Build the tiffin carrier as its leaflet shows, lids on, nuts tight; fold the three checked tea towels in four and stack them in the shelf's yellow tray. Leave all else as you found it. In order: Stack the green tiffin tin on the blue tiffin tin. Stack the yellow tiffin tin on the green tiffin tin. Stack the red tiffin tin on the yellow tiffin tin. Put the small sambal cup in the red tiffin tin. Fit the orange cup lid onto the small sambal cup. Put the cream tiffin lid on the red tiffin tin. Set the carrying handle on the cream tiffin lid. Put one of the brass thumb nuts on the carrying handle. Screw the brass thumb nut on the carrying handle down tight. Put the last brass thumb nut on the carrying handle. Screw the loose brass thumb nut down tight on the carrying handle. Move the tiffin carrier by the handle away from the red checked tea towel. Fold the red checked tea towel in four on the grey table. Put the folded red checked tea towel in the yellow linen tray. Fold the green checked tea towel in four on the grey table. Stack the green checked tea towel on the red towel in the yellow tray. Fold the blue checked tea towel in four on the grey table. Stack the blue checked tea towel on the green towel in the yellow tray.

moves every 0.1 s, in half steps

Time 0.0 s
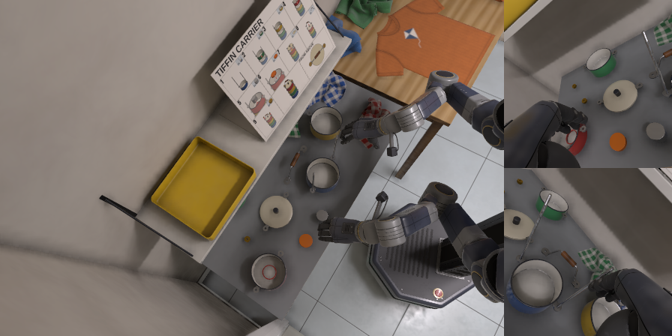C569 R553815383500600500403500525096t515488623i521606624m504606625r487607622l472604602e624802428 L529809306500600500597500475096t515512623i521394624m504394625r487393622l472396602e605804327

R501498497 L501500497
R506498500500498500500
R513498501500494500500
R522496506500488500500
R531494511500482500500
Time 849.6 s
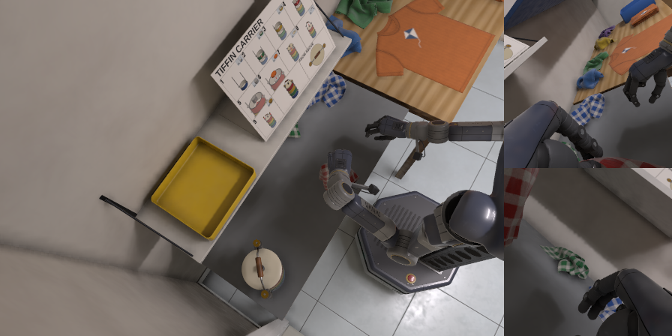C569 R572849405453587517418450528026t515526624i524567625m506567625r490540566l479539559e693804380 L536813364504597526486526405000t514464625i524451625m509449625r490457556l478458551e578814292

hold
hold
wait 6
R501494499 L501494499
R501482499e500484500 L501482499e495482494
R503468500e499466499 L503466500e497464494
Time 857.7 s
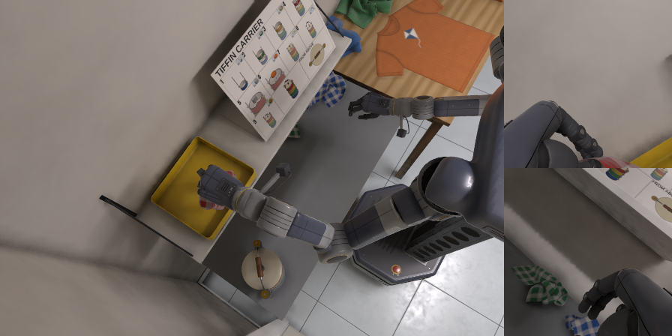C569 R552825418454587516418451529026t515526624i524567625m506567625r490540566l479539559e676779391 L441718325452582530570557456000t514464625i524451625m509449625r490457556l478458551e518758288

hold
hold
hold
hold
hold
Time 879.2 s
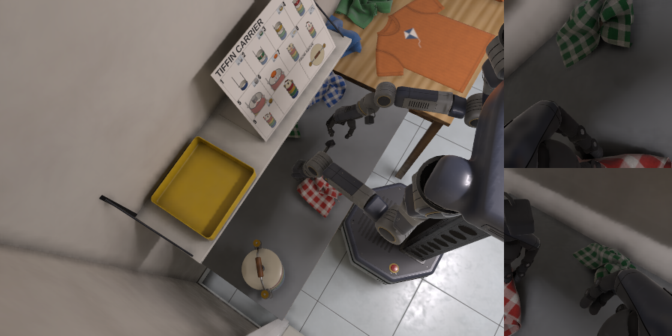C569 R538836403488593464405500533040t515519624i524574625m506575625r490540566l479539559e645790396 L507856369525595483579470447000t514464625i524452625m509449625r490457556l478458551e568790306

R490520502504500499500 L480522514500500500500
R490520502 L482520514
R492522502502500500500 L482518514
R492522502502500500500 L484516511
R492520502504500499500 L484514509
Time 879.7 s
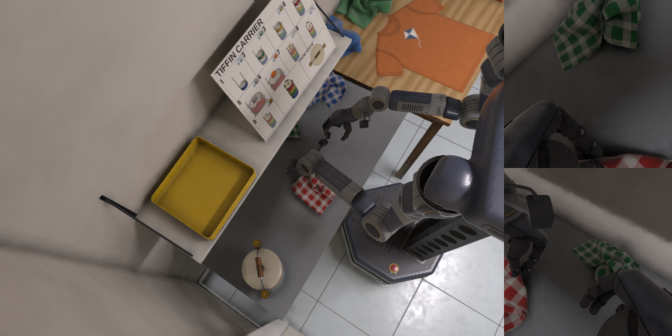C569 R535843404489593466405500532040t515519624i524574625m506575625r490540566l479539559e642790395 L502862373525595482579469446000t514464625i524452625m509449625r490457556l478458551e559789308

R492516502 L486514509
R496514499 L486514511
R498508500 L487510509
hold
R500500500 L500500498500498500500
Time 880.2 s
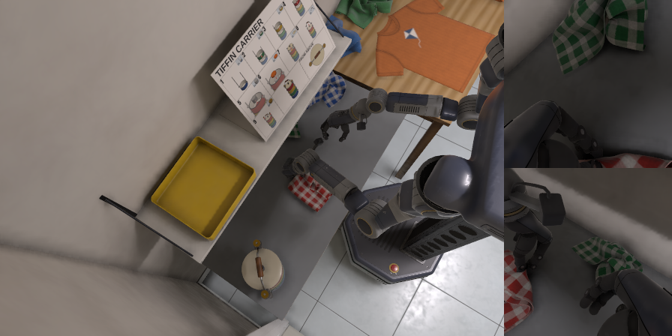C569 R534845404489594467405500532040t515519624i524574625m506575625r490540566l479539559e640790395 L499865375525595483579469447000t514464625i524452625m509449625r490457556l478458551e553787310

L504498497
hold
hold
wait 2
L498500502t504475491i497510496m497510495r499500501l500500501
L496502503t503483494i498504498m498505497r500502503
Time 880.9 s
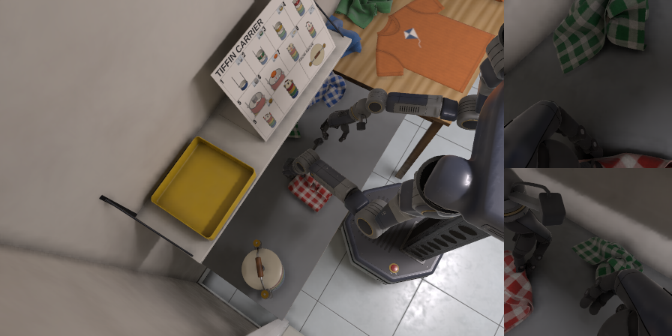C569 R534845404489594467405500532040t515519624i524574625m506575625r490540566l479539559e640790395 L499865375525595483579469447000t514464625i524452625m509449625r490457556l478458551e553787310

L496502503t502497498i500492500m498495499r500502507l501502505
L496502503t501497499i500492501m499496500r500502505l501502507
L495500505t502507499i500484499m499487500
L493498506t501504500i500491499m498493500r500500502l500501504
L496488503t501511500i500488499m499489500r500500502l500500502e487496497
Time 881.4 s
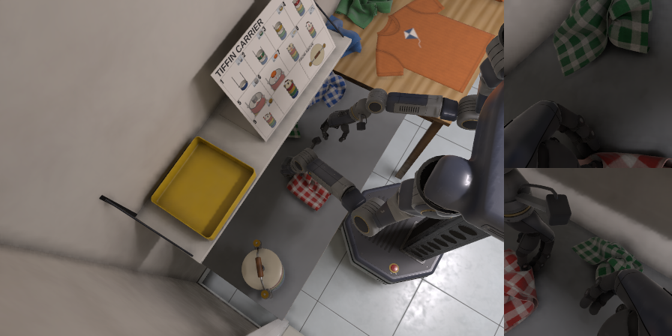C569 R534845404489594467405500532040t515519624i524574625m506575625r490540566l479539559e640790395 L497865376525595483579469447014t515467624i524439625m507438625r490459562l479460558e551786311

L500478500t500504501i500496501m500497501r500500502
L500470498t500507501i500495501m501494501r500500502l500500501
L502468498i500497500m500496500
L501464494502502500500r500500502
L500464488504504501500t500502500i500498500r500501501
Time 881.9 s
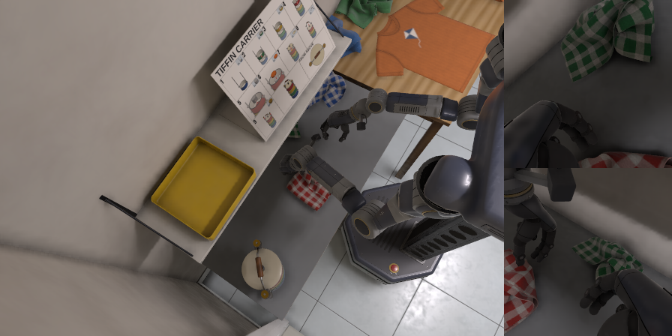C569 R534845404489594467405500532040t515519624i524574625m506575625r490540566l479539559e640790395 L496858376525595483579470446029t515475625i524431625m506431625r490459565l478461560e551787309

L494470471509508502500m500499500
L489478455513512503500t500502499i500499500m500499500
L485482446517514503500t500502500i500499500
L484486444517516505500t500502500m500499500
L484488444517516505500
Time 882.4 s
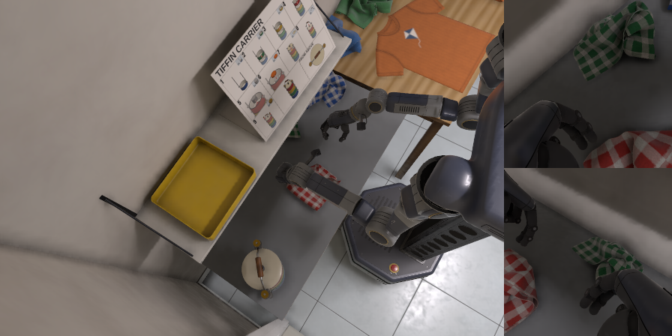C569 R534845404489594467405500532040t515519624i524574625m506575625r490540566l479539559e640790395 L492852365521598493573480435033t515477625i524430625m506430625r490460566l478461560e562789304

L487488446517516505500t500501500i500499500m500499500
L486488444517514505500
L486488444517514503500t500501500i500499500m500499500
L487490448515516503500i500499500
L486490452515514503500
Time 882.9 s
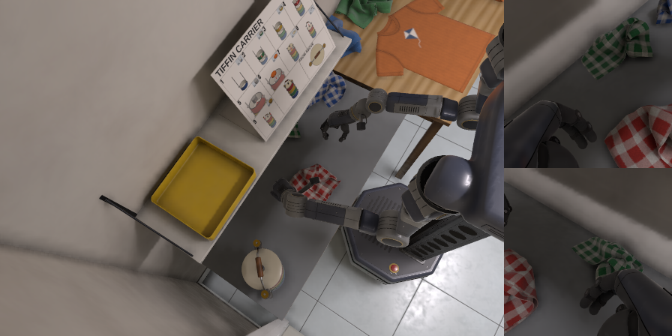C569 R534845404489594467405500532040t515519624i524574625m506575625r490540566l479539559e640790395 L488849350518598506563494423035t515478625i524428625m506428625r490460566l478461560e567790303

L490492461513510503500
L494492473509508502500
L497494486
L501498496
hold
hold
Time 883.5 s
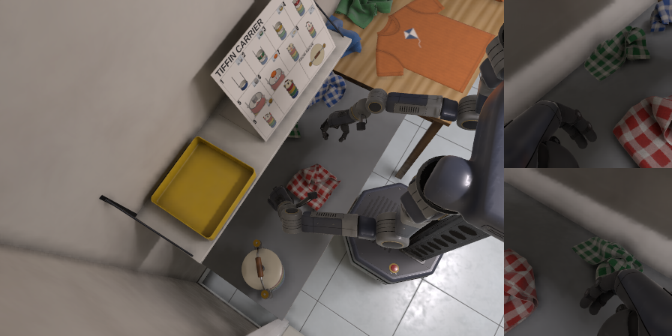C569 R534845404489594467405500532040t515519624i524574625m506575625r490540566l479539559e640790395 L486848344517598512559500419035t515478625i524428625m506428625r490460566l478461560e565790301

L502498500500500502500
hold
R504498501 L502500502500500500500
B500501500
R505500505 L505498503 B500502500
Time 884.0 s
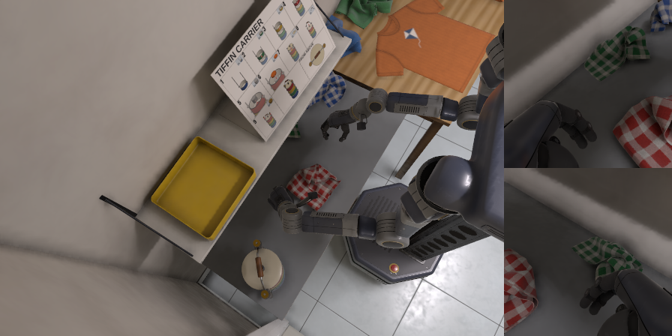C569 R534845404489594467405500532040t515519624i524574625m506575625r490540566l479539559e640790395 L486848344516598512559500419035t515478625i524428625m506428625r490460566l478461560e565790301

R505500505 L507498505 B500504500
R507498507 L508500509 B500505500
R508498509 L508500509 B500506500
R508498511 L508498511 B500507500
R511498512 L511498514 B500508500
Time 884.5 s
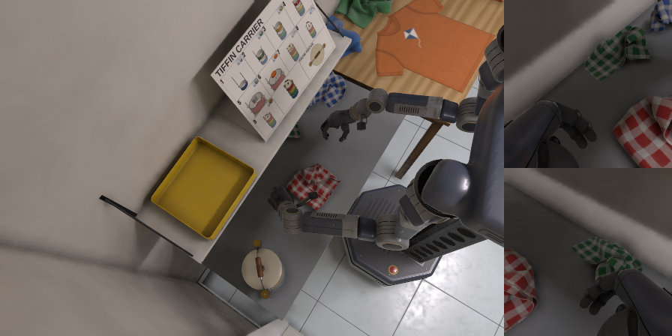C569 R534845404489594467405500532040t515519624i524574625m506575625r490540566l479539559e639790392 L486848344517598512559500419035t515478625i524428625m506428625r490460566l478461560e565790300

R511498514 L513498516 B500509500
R514500518 L513498516 B500510500
R514500520 L514500518 B500511500
R514500520 L514500520 B500512500
R516500519 L516498519 B500513500
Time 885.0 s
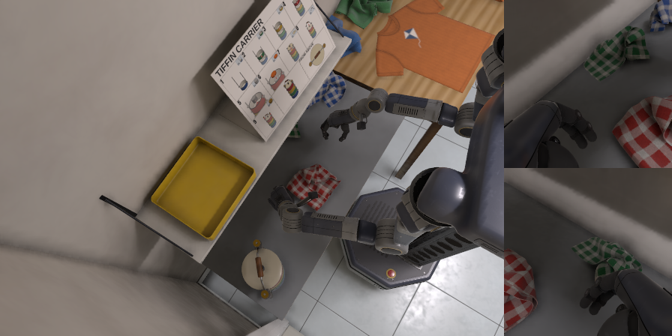C569 R534845405489594467405500532040t515519624i524574625m506575625r490540566l479539559e637790387 L486848345516598512559500419035t515478625i524428625m506428625r490460566l478461560e565790296

R517500521 L517498521 B500513499
R517498523 L517500523 B500514499
R517498525 L517498525 B500515500
R519500525 L519498525 B500515500
R519498525 L519500525 B500515500
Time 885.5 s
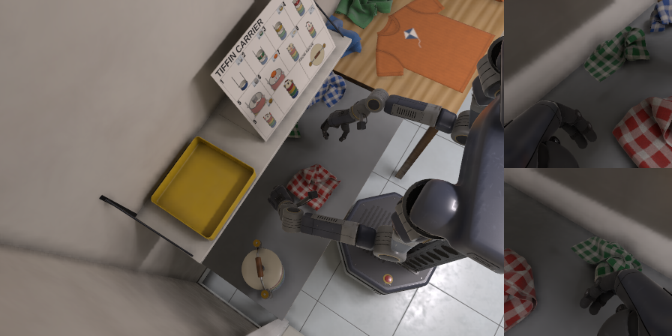C569 R534845405489594467405500533040t515519624i524574625m506575625r490540566l479539559e634790380 L486848345517598512559500419035t515478625i524428625m506428625r490460566l478461560e563790291

R520498527 L520500527 B500516500
R520500527 L520498527 B500517500
R520500527 L520498527 B500517500
R520500527 L520498527 B500517500
R520498527 L520500527 B500517500
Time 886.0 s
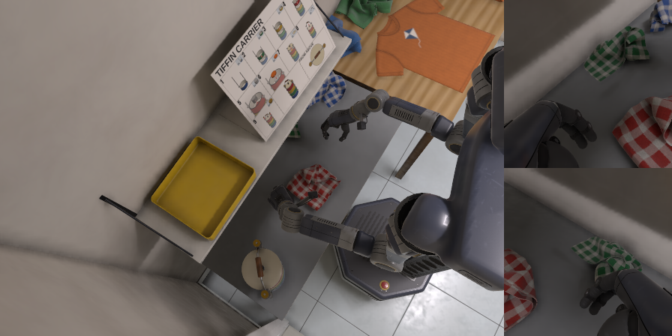C569 R534845405489594467405500533040t515519624i524574625m506575625r490540566l479539559e628790372 L486848345516598512559500419035t515478625i524428625m506428625r490460566l478461560e561791285

R520498527 L522500526 B500516500
R520498528 L522498526 B500516500
R520500528 L520498528 B500516499
R520500527 L520498527 B500516499
R519500525 L517500525 B500516500
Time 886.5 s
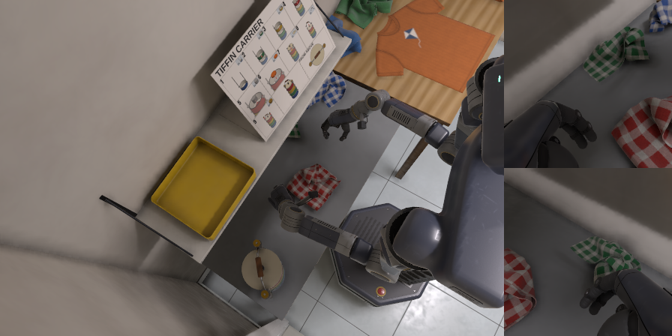C569 R534845405489594467405500533040t515519624i524574625m506575625r490540566l479539559e622790363 L486848345516598512558500419035t515478625i524428625m506428625r490460566l478461560e557791278

R519500523 L517500525 B500516500
R517498523 L519500523 B500515500
R517498521 L519498523 B500514500
R517498523 L517498523 B500514500
R517500521 L517498521 B500513500
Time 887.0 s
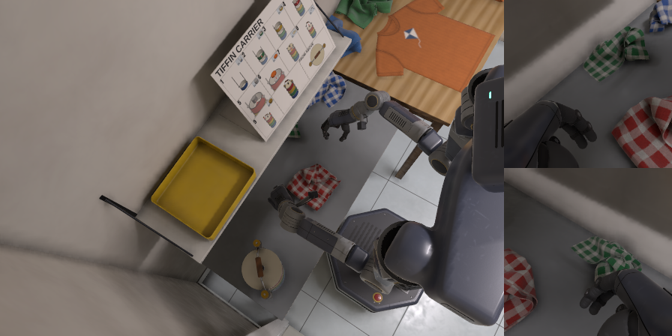C569 R534845405489594467405500533040t515519624i524574625m506575625r490540566l479539559e614790356 L486848345517598512558500419035t515478625i524428625m506428625r490460566l478461560e553791270

R514500519 L514498518 B500512500
R514500518502500500500 L514500518 B500511500
R513498516 L513500516 B500510500
R511498514 L513498514 B500509500
R511498514 L511498512 B500508500
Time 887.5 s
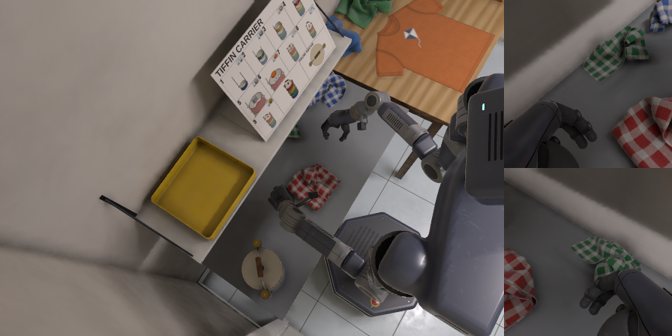C569 R534845405489594468405500533040t515519624i524574625m506575625r490540566l479539559e608791352 L486848345517598512559500419035t515478625i524428625m506428625r490460566l478461560e549791265

R509500512 L508498511 B500507500
R508500509 L508500509 B500506500
R508500507 L508500509 B500505500
R505498505 L505498505 B500504500
R505498503 L505498503 B500503500
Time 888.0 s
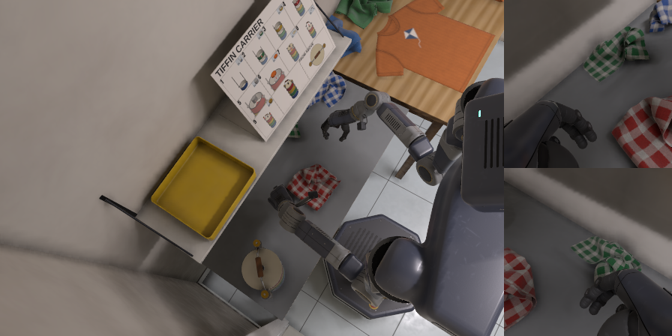C569 R534845405489594468405500533040t515519624i524574625m506575625r490540566l479539559e604791350 L486848345517598512558500419035t515478625i524428625m506428625r490460566l478461560e547791263

hold
hold
R502500500
hold
hold
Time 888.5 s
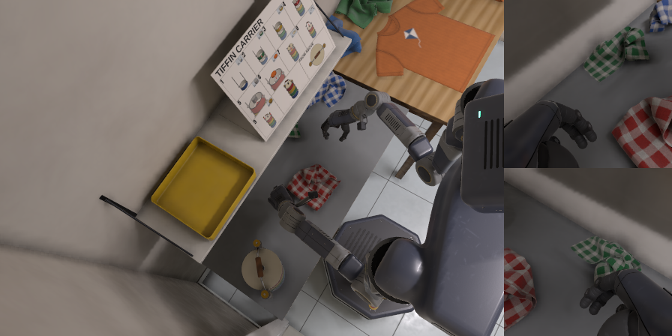C569 R534845405489594468406500533040t515519624i524574625m506575625r490540566l479539559e604791349 L486848345516598512559500419035t515478625i524428625m506428625r490460566l478461560e547791262

hold
E499500
E484504
E458512
E432519
E420522
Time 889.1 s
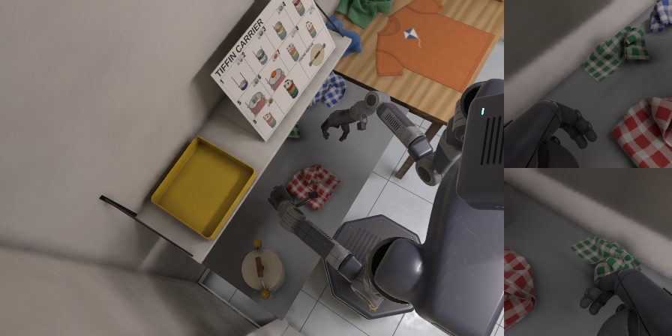C569 R534845405489594468405500533040t515519624i524574625m506575625r490540566l479539559e604791349 L486848345516598512559500419035t515478625i524428625m506428625r490460566l478461560e547791262

E432518
hold
hold
hold
hold
